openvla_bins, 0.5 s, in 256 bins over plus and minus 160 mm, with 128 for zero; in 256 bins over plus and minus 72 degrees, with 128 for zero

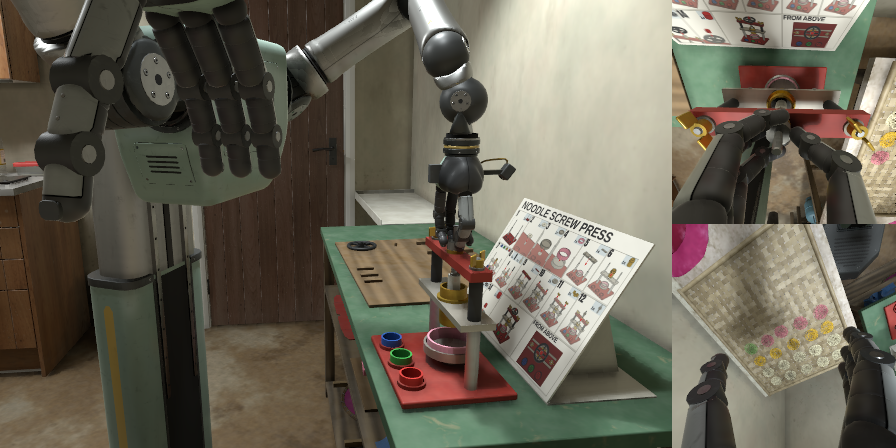R -91 -33 284, 1 97 22, 33 -21 92, 126, tips 0 -75 145, 23 74 147, 0 74 147, -23 74 147. L 211 27 872, 1 97 23, 7 23 -97, 24, tips 0 15 144, 23 -4 142, 0 -27 147, -23 -4 142. Base. Camera 469, -1 -98 -22

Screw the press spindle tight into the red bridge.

128 128 128 128 128 128 255 128 128 128 128 128 128 128 128 128 128 128 128 127 128 128 128 156 134 18 128 128 128 128 128 128 128 129 127 128 128 128 128 128 128
